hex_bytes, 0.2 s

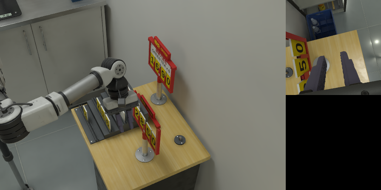R -45 1016 794, 18 91 -38, -91 0 -42, 26. Camera 1288, 1 73 68, 100 -1 0

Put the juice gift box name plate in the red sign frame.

5D27EA7778017F47FCC39
